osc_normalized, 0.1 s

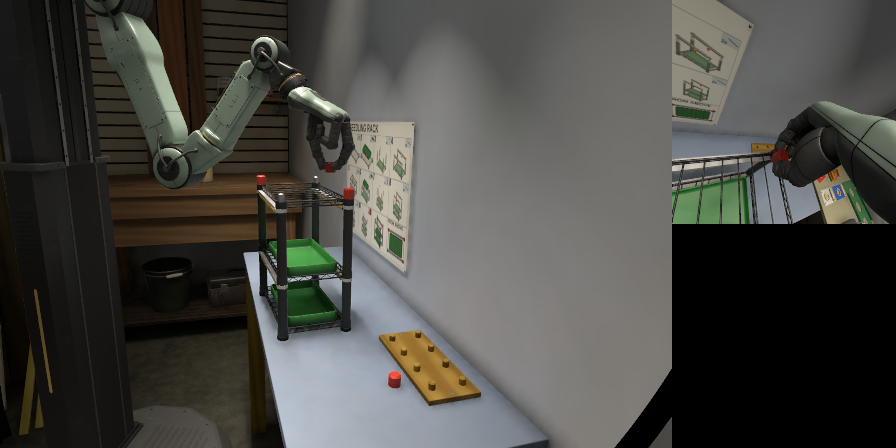R 575 -60 389, 3 -1 -100, 98 -22 4, 14, tips 19 40 148, 31 74 150, 8 73 149, -13 51 67. Base. Camera 685 -1016 476, -9 97 -23, 99 10 2

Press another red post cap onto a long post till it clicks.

[-0.046, 0.142, -0.005, 0.002, 0.004, 0.010, 1.00, 0.000, 0.000, 0.000, 0.000, 0.000, 0.000, 0.000, 0.000, 0.000, 0.000, 0.000, 0.000, 0.000, 0.000, 0.000]
